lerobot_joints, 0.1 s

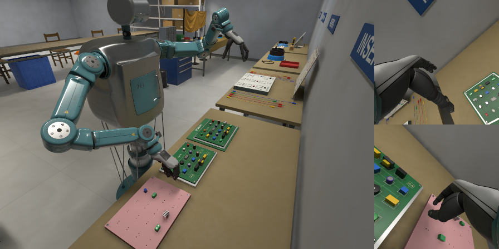R joints 43 58 -76 118 11 -63 79, 430 -245 60, 6 0 -100, 100 -4 6, 8, tips 15 30 124, 16 63 126, 7 44 73. L joints 78 60 -33 109 70 -105 34, 471 349 449, 0 0 -100, -100 0 0, 96, tips 15 12 123, 21 -106 124, 4 -106 125. Torso joints 386. Base. Camera 754 -714 682, -40 75 -53, 88 48 1
{"right_j1.pos": 42.9, "right_j2.pos": 57.6, "right_j3.pos": -76.0, "right_j4.pos": 118.3, "right_j5.pos": 11.1, "right_j6.pos": -63.3, "right_j7.pos": 79.1, "right_grip.pos": 9, "right_thumb_x.pos": 15.3, "right_thumb_y.pos": 30.2, "right_thumb_z.pos": 124.1, "right_index_x.pos": 15.8, "right_index_y.pos": 63.1, "right_index_z.pos": 125.8, "right_middle_x.pos": 6.6, "right_middle_y.pos": 43.7, "right_middle_z.pos": 73.5, "left_j1.pos": 78.2, "left_j2.pos": 59.8, "left_j3.pos": -32.6, "left_j4.pos": 109.0, "left_j5.pos": 69.6, "left_j6.pos": -104.9, "left_j7.pos": 33.8, "left_grip.pos": 100, "left_thumb_x.pos": 15.2, "left_thumb_y.pos": 12.0, "left_thumb_z.pos": 123.1, "left_index_x.pos": 21.2, "left_index_y.pos": -105.7, "left_index_z.pos": 124.2, "left_middle_x.pos": 4.1, "left_middle_y.pos": -106.2, "left_middle_z.pos": 125.3, "t1.pos": 386.3, "forward.pos": 0.0, "left.pos": 0.0, "turn_left.pos": 0.0}

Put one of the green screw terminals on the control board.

{"right_j1.pos": 43.8, "right_j2.pos": 63.8, "right_j3.pos": -74.5, "right_j4.pos": 113.1, "right_j5.pos": 16.9, "right_j6.pos": -52.2, "right_j7.pos": 74.1, "right_grip.pos": 8, "right_thumb_x.pos": 15.7, "right_thumb_y.pos": 31.0, "right_thumb_z.pos": 124.1, "right_index_x.pos": 16.1, "right_index_y.pos": 62.4, "right_index_z.pos": 125.7, "right_middle_x.pos": 6.6, "right_middle_y.pos": 43.7, "right_middle_z.pos": 73.7, "left_j1.pos": 78.3, "left_j2.pos": 59.7, "left_j3.pos": -32.6, "left_j4.pos": 109.0, "left_j5.pos": 69.6, "left_j6.pos": -105.0, "left_j7.pos": 33.8, "left_grip.pos": 100, "left_thumb_x.pos": 15.2, "left_thumb_y.pos": 12.0, "left_thumb_z.pos": 123.1, "left_index_x.pos": 21.2, "left_index_y.pos": -105.7, "left_index_z.pos": 124.2, "left_middle_x.pos": 4.1, "left_middle_y.pos": -106.2, "left_middle_z.pos": 125.3, "t1.pos": 386.2, "forward.pos": -0.1, "left.pos": -0.2, "turn_left.pos": 0.0}
